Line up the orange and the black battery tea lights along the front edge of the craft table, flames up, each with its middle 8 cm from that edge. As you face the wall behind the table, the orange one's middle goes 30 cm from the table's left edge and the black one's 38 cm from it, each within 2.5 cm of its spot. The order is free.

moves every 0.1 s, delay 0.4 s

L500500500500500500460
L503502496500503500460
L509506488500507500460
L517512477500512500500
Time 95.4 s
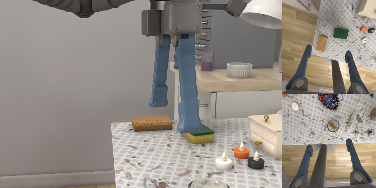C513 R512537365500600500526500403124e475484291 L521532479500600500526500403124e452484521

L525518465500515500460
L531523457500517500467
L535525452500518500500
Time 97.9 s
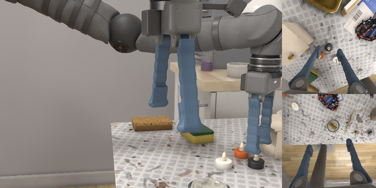C513 R512537365500600500526500403124e475484291 L566569417500600500438500422059e490507452

L500521500
L500515500
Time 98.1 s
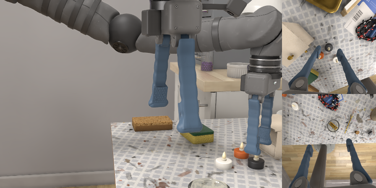C513 R512537365500600500526500403124e475484291 L566571417500600500438500422059e490507452

hold
L500504500
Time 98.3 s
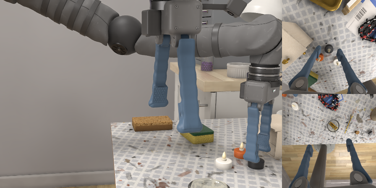C513 R512537365500600500526500403124e475484291 L566575417500600500438500422059e490509451

hold
hold
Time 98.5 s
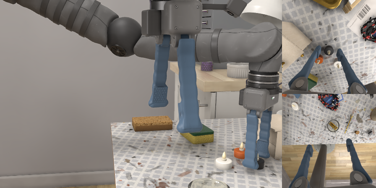C513 R512537365500600500526500403124e475484291 L566579417500600500437500422059e489510450

hold
L500500500500500500473
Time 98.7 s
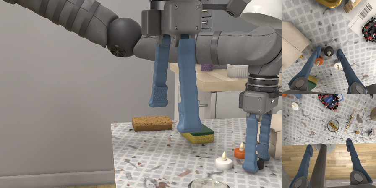C513 R512537365500600500526500403124e475484291 L566580417500600500437500422059e489510450

hold
hold
hold
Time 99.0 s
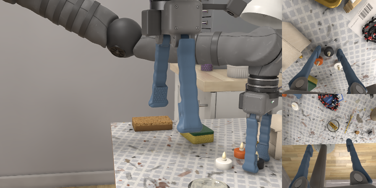C513 R512537365500600500526500403124e475484291 L566580417500600500437500422059e489510450

hold
hold
hold
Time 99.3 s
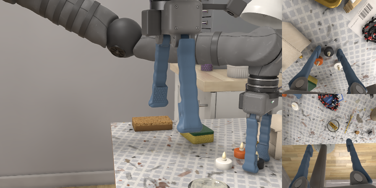C513 R512537365500600500526500403124e475484291 L566580417500600500437500422059e489510450

hold
L500489500
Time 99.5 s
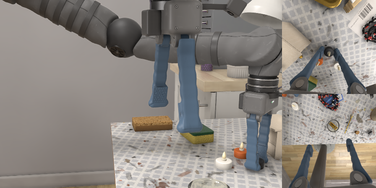C513 R512537365500600500526500403124e475484291 L566580417500600500437500422035e489510450

L498478500
L487465498
L473461496
L456469494
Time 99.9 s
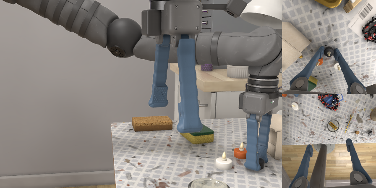C513 R512537365500600500526500403124e475484291 L566580417500600500437500422035e489510450

L443481493
L435492492
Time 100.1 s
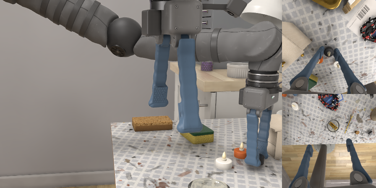C513 R512537365500600500526500403124e475484291 L566576417500600500437500422035e489510451

L430497491
L429500490500499502500
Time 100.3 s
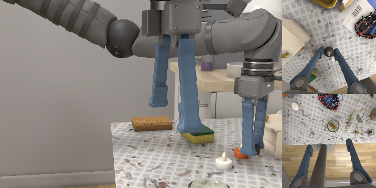C513 R512537365500600500526500403124e475484291 L561570416501600500437500422035e488511455

L428501490e479510531
L428501490e480508528
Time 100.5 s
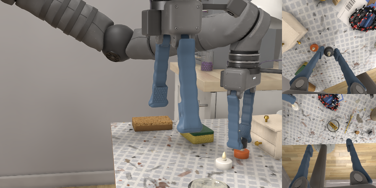C513 R512537365500600500526500403124e475484291 L552567415501600500437501422035e485514461

L429503490e481507525
L433510490e481509520
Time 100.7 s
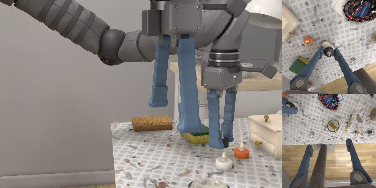C513 R512537365500600500526500403124e475484291 L541566414502600500437501422035e481517467

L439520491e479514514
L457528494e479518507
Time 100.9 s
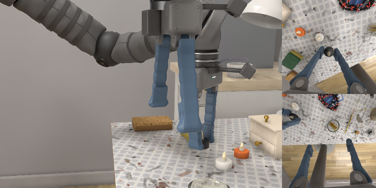C513 R512537365500600500526500403124e475484291 L530566412502600500438501422035e477519473

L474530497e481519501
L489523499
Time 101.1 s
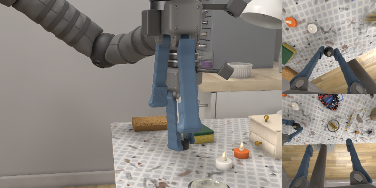C513 R512537365500600500526500403124e475484291 L519566411502600500438501421035e474520477

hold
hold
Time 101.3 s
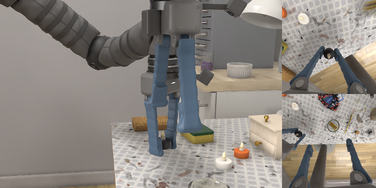C513 R512537365500600500526500403124e475484291 L510570409501600500438501421032e470522480

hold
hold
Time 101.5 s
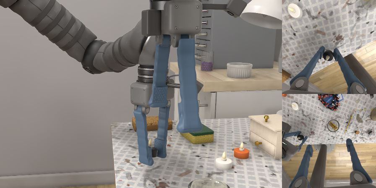C513 R512537365500600500526500403124e475484291 L506575409500600500438500421033e467525481

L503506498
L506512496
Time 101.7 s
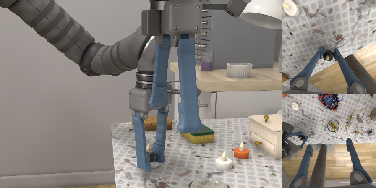C513 R512537365500600500526500403124e475484291 L505577409500600500438500422033e465527481

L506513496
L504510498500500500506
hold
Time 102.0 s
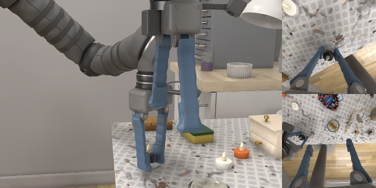C513 R512537365500600500526500403124e475484291 L505577409500600500438500421033e465527481

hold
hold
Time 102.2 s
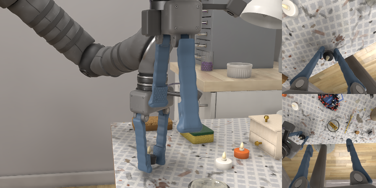C513 R512537365500600500526500403124e475484291 L506578408500600500438500422033e465528480

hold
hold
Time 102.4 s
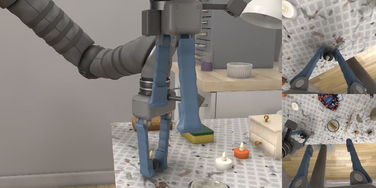C513 R512537365500600500526500403124e475484291 L507580408500600500438500422033e465529478

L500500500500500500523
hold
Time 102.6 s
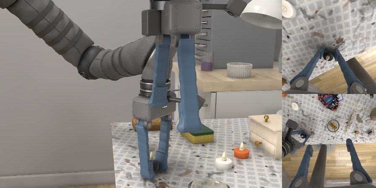C513 R512537365500600500526500403124e475484291 L507581408500600500438500421036e464529478

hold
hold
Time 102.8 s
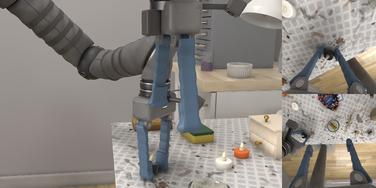C513 R512537365500600500526500403124e475484291 L507581408500600500438500421039e464529478

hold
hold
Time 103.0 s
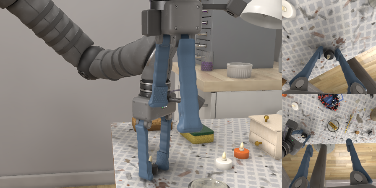C513 R512537365500600500526500403124e475484291 L507581408500600500438500421054e464529478

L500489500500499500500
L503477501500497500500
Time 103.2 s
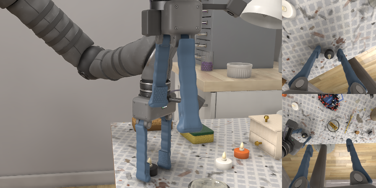C513 R512537365500600500526500403124e475484291 L507581408500600500438500421062e464529478

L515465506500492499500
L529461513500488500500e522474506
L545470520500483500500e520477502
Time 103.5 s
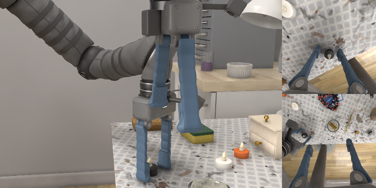C513 R512537365500600500526500403124e475484291 L507581408500600500438500421062e464529478

L557482525500481500500e517483496
L564492528500479500500e516488491
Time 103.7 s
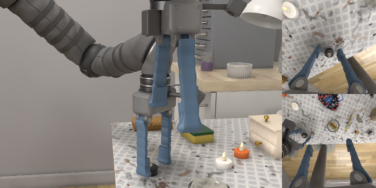C513 R512537365500600500526500403124e475484291 L507577408500600500439500420062e466528479

L566497529500478500500e516490487
L567499529500478500500e517490483
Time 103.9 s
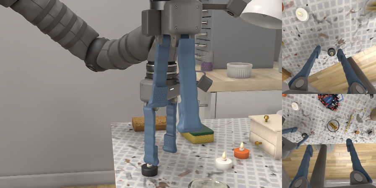C513 R512537365500600500526500403124e475484291 L512570410500600500445500416062e469523480

L567500529500478499500
L567501529501479499500
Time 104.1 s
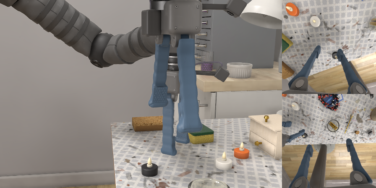C513 R512537365500600500526500403124e475484291 L521568414500600500455500411062e472520480

L565501529501479498500
L555504524501481498500
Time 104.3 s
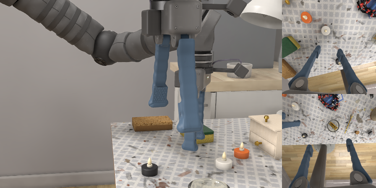C513 R512537365500600500526500403124e475484291 L532567419499600500466499406062e475518478

L541507518501483498500
L525506511501488498500
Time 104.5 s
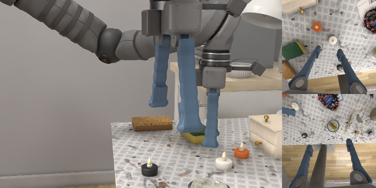C513 R512537365500600500526500403124e475484291 L543567423499600500478499402062e478517475

hold
L505502502
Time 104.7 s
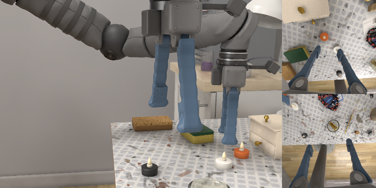C513 R512537365500600500526500403124e475484291 L553567428499600500489500401062e482514471

hold
L500501500500500500500
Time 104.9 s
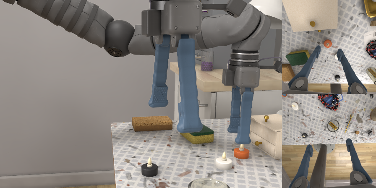C513 R512537365500600500526500403124e475484291 L560568430499600500499500400062e485511467

hold
L500500500
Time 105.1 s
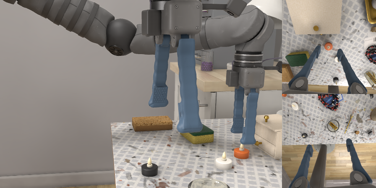C513 R512537365500600500526500403124e475484291 L562569431500600500502500400062e486510465

hold
L501506500
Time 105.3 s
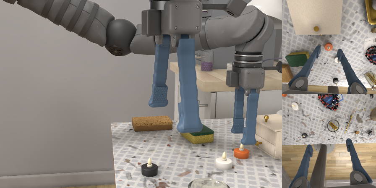C513 R512537365500600500526500403124e475484291 L562569431500600500502500400062e486510465

L501516501
L501525501
L501528501
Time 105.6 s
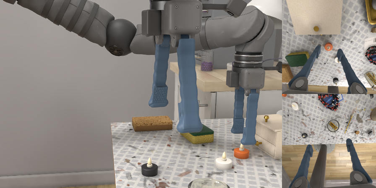C513 R512537365500600500526500403124e475484291 L562569431500600500502500400062e486510465

L501524501
L500518500
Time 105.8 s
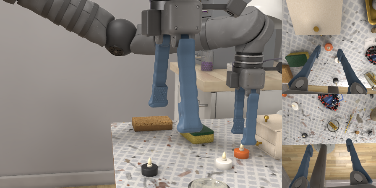C513 R512537365500600500526500403124e475484291 L562570431500600500502500400062e486510465

L500511500
hold
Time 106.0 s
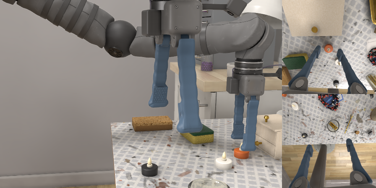C513 R512537365500600500526500403124e475484291 L562574431500600500502500400062e485511464

hold
hold
